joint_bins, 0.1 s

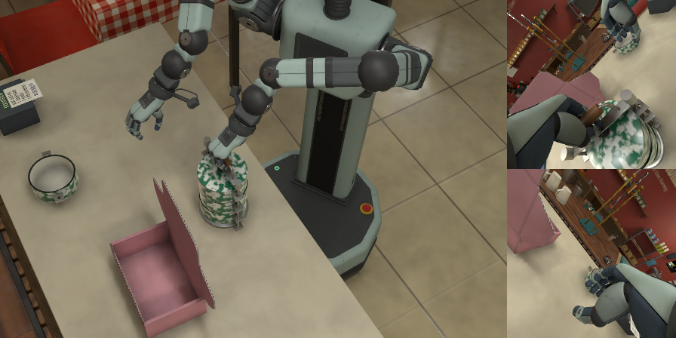R joints 160 17 12 119 38 -4 13, 499 -291 208, 1 -2 -100, 87 -50 2, 35, tips 12 15 104, 18 63 105, 3 63 105, -11 64 102. L joints 132 2 68 95 52 -8 -15, 486 -85 210, -6 0 -100, -91 42 5, 0, tips 11 -38 102, 18 -41 104, 3 -41 103, -9 -36 100. Torso joints 728. Base. Camera 1318 426 1574, -51 -26 -82, -48 88 2

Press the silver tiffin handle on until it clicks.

128 128 128 128 128 128 128 111 128 128 128 128 128 128 128 128 128 128 128 128 128 128 128 128 128 128 128 1 128 132 129 128 124 128 128 125 129 128 124 128 128 128 128 128
